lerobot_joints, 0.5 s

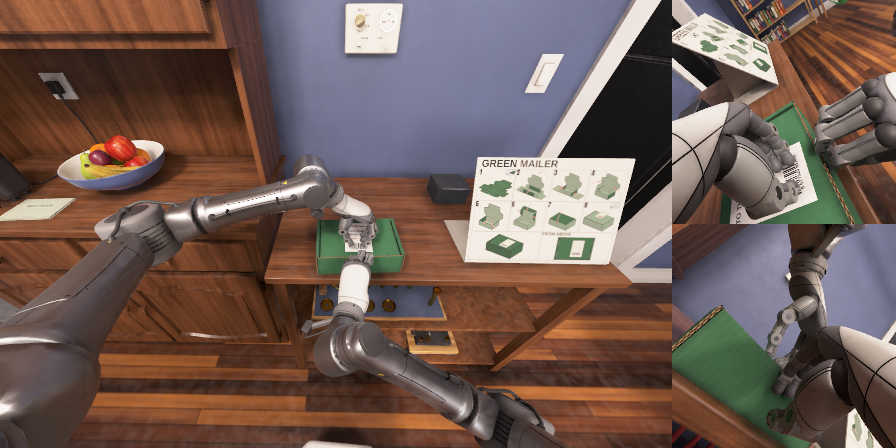R joints 22 15 -57 129 120 93 -131, 555 -29 847, 74 -28 -61, 63 -2 78, 18, tips 15 31 135, 24 62 134, 7 69 135, -11 71 131. L joints 66 39 -59 106 81 -62 -5, 620 -17 885, -4 -1 -100, -18 98 -1, 17, tips 16 -36 132, 24 -69 134, 6 -70 133, -11 -73 131. Torso joints 649. Base. Camera 160 6 1357, 75 5 -66, 7 -100 0
{"right_j1.pos": 22.0, "right_j2.pos": 15.4, "right_j3.pos": -57.0, "right_j4.pos": 128.6, "right_j5.pos": 120.4, "right_j6.pos": 92.7, "right_j7.pos": -131.2, "right_grip.pos": 18, "right_thumb_x.pos": 15.3, "right_thumb_y.pos": 30.9, "right_thumb_z.pos": 134.5, "right_index_x.pos": 24.1, "right_index_y.pos": 62.1, "right_index_z.pos": 133.7, "right_middle_x.pos": 6.5, "right_middle_y.pos": 68.9, "right_middle_z.pos": 134.6, "right_ring_x.pos": -11.1, "right_ring_y.pos": 71.1, "right_ring_z.pos": 131.3, "left_j1.pos": 65.6, "left_j2.pos": 39.0, "left_j3.pos": -58.5, "left_j4.pos": 106.3, "left_j5.pos": 81.1, "left_j6.pos": -62.0, "left_j7.pos": -4.6, "left_grip.pos": 17, "left_thumb_x.pos": 16.3, "left_thumb_y.pos": -35.9, "left_thumb_z.pos": 132.2, "left_index_x.pos": 24.3, "left_index_y.pos": -68.9, "left_index_z.pos": 134.0, "left_middle_x.pos": 6.0, "left_middle_y.pos": -70.2, "left_middle_z.pos": 133.0, "left_ring_x.pos": -11.0, "left_ring_y.pos": -73.4, "left_ring_z.pos": 131.1, "t1.pos": 648.8, "forward.pos": 0.0, "left.pos": 0.0, "turn_left.pos": 0.0}

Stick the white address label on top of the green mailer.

{"right_j1.pos": 22.5, "right_j2.pos": 15.4, "right_j3.pos": -56.1, "right_j4.pos": 127.9, "right_j5.pos": 121.3, "right_j6.pos": 92.3, "right_j7.pos": -131.2, "right_grip.pos": 34, "right_thumb_x.pos": 14.8, "right_thumb_y.pos": 30.9, "right_thumb_z.pos": 134.5, "right_index_x.pos": 27.7, "right_index_y.pos": 90.9, "right_index_z.pos": 137.4, "right_middle_x.pos": 6.5, "right_middle_y.pos": 73.2, "right_middle_z.pos": 136.4, "right_ring_x.pos": -11.1, "right_ring_y.pos": 71.2, "right_ring_z.pos": 131.3, "left_j1.pos": 64.7, "left_j2.pos": 38.8, "left_j3.pos": -59.1, "left_j4.pos": 106.3, "left_j5.pos": 81.0, "left_j6.pos": -61.9, "left_j7.pos": -4.7, "left_grip.pos": 21, "left_thumb_x.pos": 15.4, "left_thumb_y.pos": -32.8, "left_thumb_z.pos": 133.3, "left_index_x.pos": 24.3, "left_index_y.pos": -68.9, "left_index_z.pos": 135.0, "left_middle_x.pos": 6.5, "left_middle_y.pos": -72.9, "left_middle_z.pos": 134.6, "left_ring_x.pos": -11.0, "left_ring_y.pos": -67.4, "left_ring_z.pos": 131.1, "t1.pos": 648.1, "forward.pos": 0.1, "left.pos": -0.1, "turn_left.pos": 0.0}
